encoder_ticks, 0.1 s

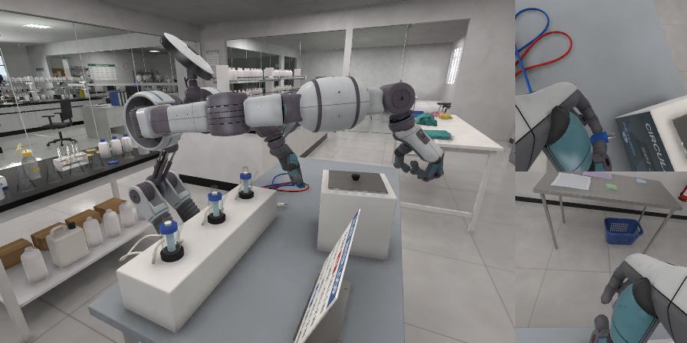R joints 129 20 -95 49 -90 68 -123, 1023 -95 1069, -14 38 -92, 91 -32 -27, 10, tips 24 37 133, 26 80 136, 8 54 93. L joints 125 18 -94 110 -109 93 28, 688 -125 986, 55 -47 -69, 10 -78 61, 2, tips 25 -42 133, 27 -73 135, 8 -56 79. Torso joints 398. Base. Camera 942 -984 1360, -42 85 -33, 90 44 -2
3511,2274,971,2601,1026,2822,652,10,24,37,133,26,80,136,8,54,93,3468,2247,976,3305,813,3101,2367,2,25,-42,133,27,-73,135,8,-56,79,398,0,0,2048

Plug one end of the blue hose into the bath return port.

3511,2274,971,2601,1027,2822,651,10,24,37,134,26,80,136,8,54,93,3442,2236,984,3255,848,3082,2331,0,26,-50,130,28,-64,131,9,-56,79,398,0,0,2048
